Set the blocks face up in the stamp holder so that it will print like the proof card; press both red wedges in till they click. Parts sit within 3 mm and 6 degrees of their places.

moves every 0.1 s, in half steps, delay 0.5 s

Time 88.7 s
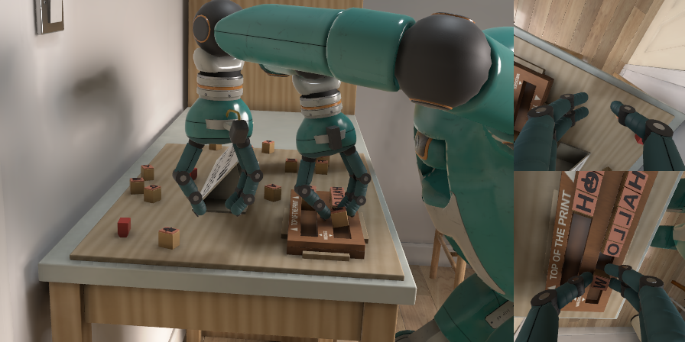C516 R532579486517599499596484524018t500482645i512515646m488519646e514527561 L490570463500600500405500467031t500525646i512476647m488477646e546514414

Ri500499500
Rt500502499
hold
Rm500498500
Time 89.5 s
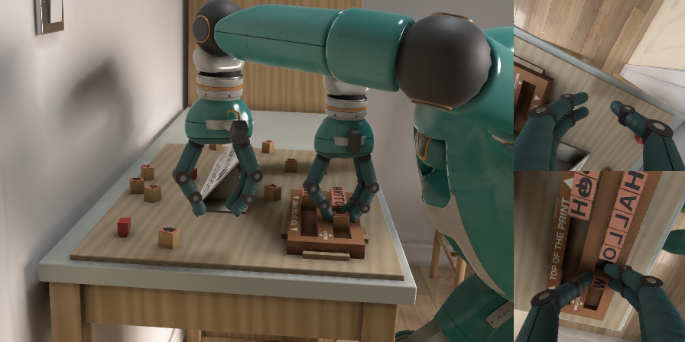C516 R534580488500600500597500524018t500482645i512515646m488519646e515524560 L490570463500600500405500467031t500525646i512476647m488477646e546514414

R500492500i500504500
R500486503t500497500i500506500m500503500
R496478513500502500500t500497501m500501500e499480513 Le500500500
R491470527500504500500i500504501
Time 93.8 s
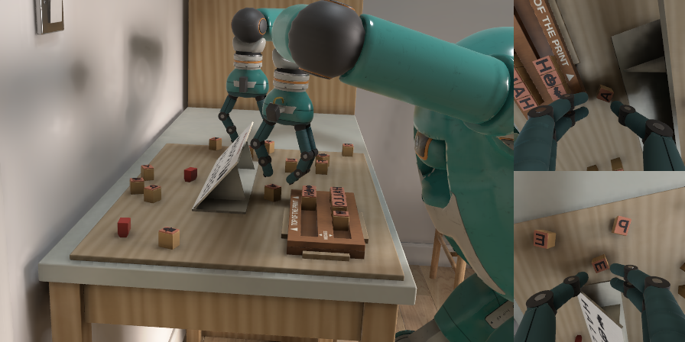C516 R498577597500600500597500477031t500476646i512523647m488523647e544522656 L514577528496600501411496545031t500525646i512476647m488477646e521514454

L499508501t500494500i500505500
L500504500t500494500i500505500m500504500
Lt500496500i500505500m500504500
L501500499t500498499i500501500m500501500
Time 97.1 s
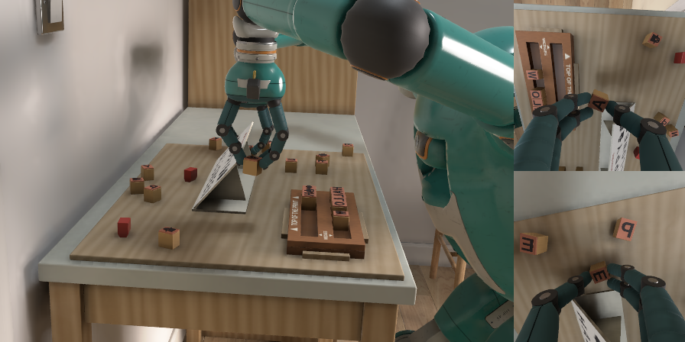C516 R499583599500600500598500478020t500482646i512519647m488518647e546523657 L499563490500600500400500503017t500517645i512481647m488484646e536510426

R500484500 L486510465500488500500e508510488
R500466500 L494504486e501500499
R500450500 Le499500501
R500436500 L500498500499500501500
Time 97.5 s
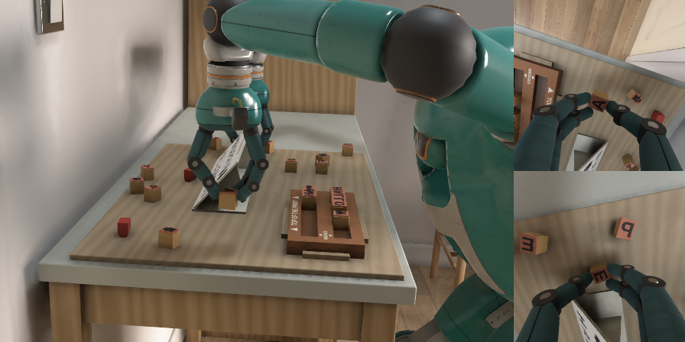C516 R499583599500600500598500478018t500483645i512519647m488516646e545524657 L491569467500600501403500478017t500517645i512481647m488484646e545513416

R500430497
R503430489e490478488
R506438473501502499500e480478481
R514456444501502496500
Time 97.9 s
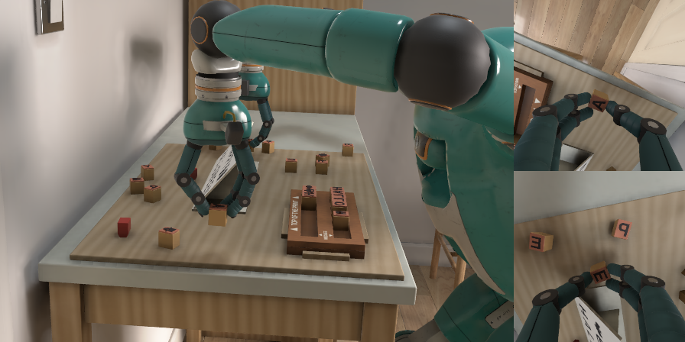C516 R499576598500600500598500478018t500483646i512519647m488516646e546522656 L489570463500600501404501472017t500517645i512481647m488484646e546514414

R522474419500504494500
R527488402500504492500 Lt500498500i500505499
R530498393500504492500
R529506389500506492500e436496428
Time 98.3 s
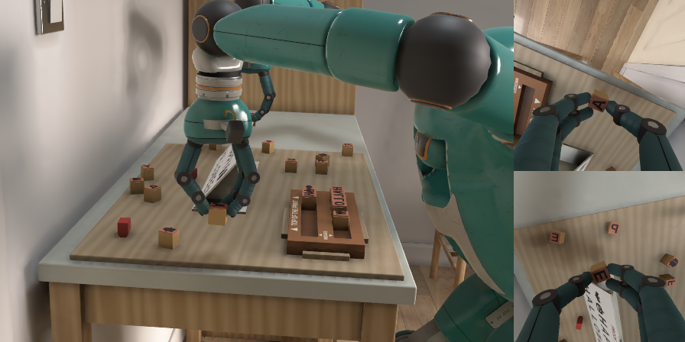C516 R500561596500600500597499478018t500483646i512519647m488516646e543518654 L489570463500600500404500472017t500517645i512481647m488484646e546514414

R529510392498506490500e442496422
R529512392498504490500e446498418
R530516390498504493500e450500413
R530518390498506493500
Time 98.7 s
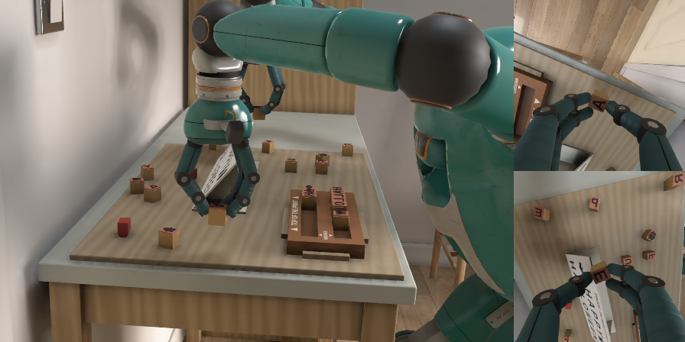C516 R505558576506600500597494475018t500483646i512519647m488516646e530517642 L489570463500600500404500472018t500517646i512481647m488484646e546514414

R530516390498506490500
R530518390498506490500
R529518389500504492500e475504399
R527516390498504493500e483500399
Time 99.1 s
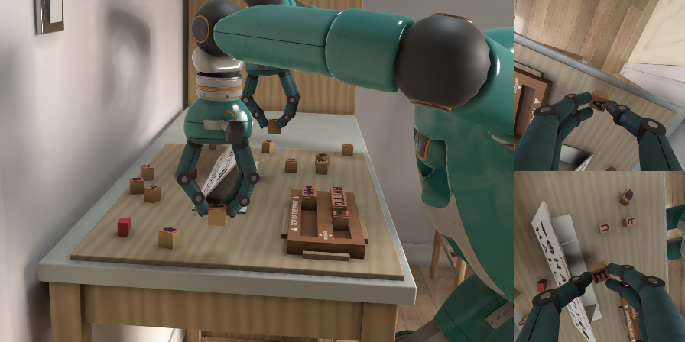C516 R512561552512599499595488471018t500483646i512519647m488516646e518516624 L489570463500600500404500472018t500518646i512481647m488484646e546514414

R529516392498506493500e491504397
R530516390500506492500e496512397
R530518390500504492500e503514395
R529516389498504493500e512512395
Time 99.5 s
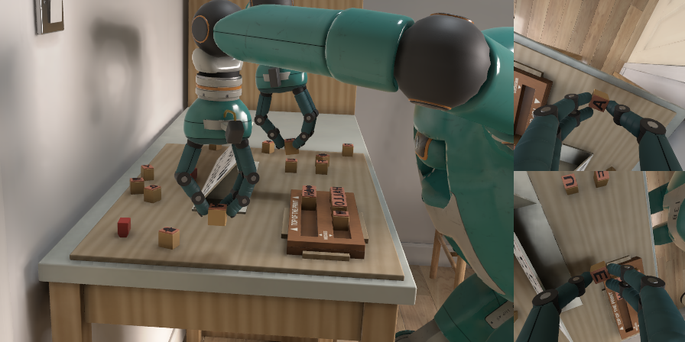C516 R517564531518598499593483468018t500483646i512519647m488516646e512518608 L489570463500600500404500472018t500518646i512481647m488484646e546514414

R529518392498506493500e519512396 L501502501
R526516400498506493500e525510405
R522516413498504493500
R517514442
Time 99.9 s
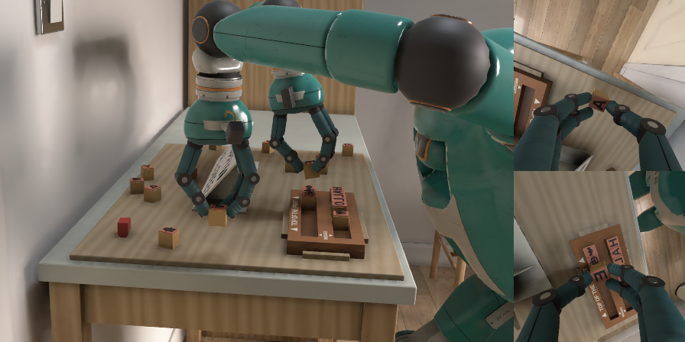C516 R524568504525597498590476464018t500483646i512519647m488516646e510520579 L489570463500600500404500472018t500518646i512481647m488484646e546514414

R509508467499502499500
R504504487
hold
hold
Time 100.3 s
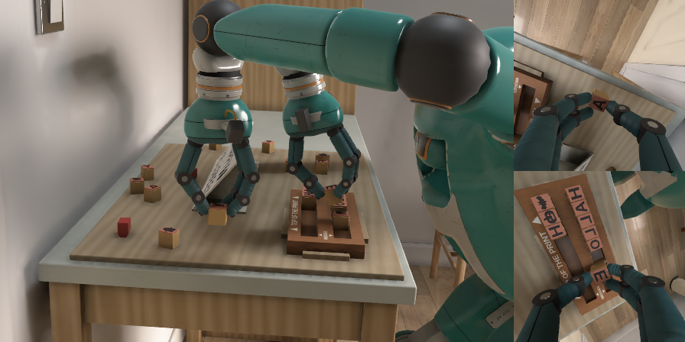C516 R530572483530595498587471461018t500483646i512519647m488516646e515522558 L489570463500600500404500472018t500518646i512481647m488484646e546514414

hold
hold
hold
hold
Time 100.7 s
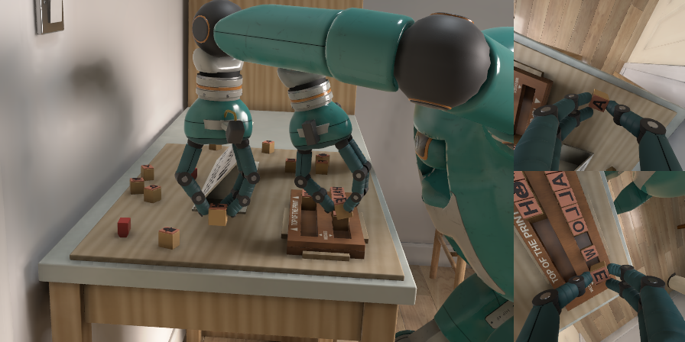C516 R532573478531595497587471460018t500483646i512519647m488516646e517524554 L489570463500600500404500472018t500518646i512481647m488484646e546514414

R497510503501504499500
R497522506501506496500
R499524504500504497500
R499520501
R497512500
R497508500
R497504500
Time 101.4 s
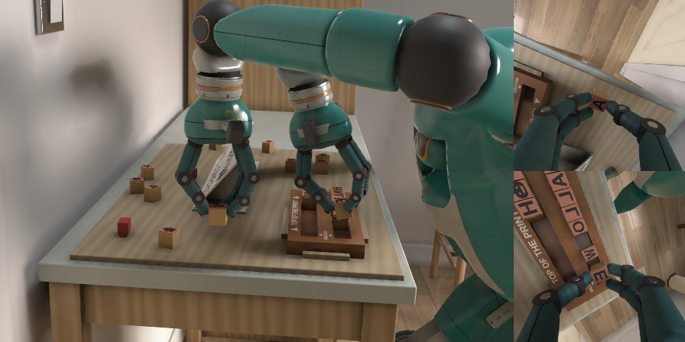C516 R531574479531595497586470459018t500483646i512519647m488516646e516525555 L489570463500600500404500472018t500518646i512481647m488484646e546514414

R497502500502500504500
R500500500502500513500
R503500500502500524500
R504502501502502532500e507462498
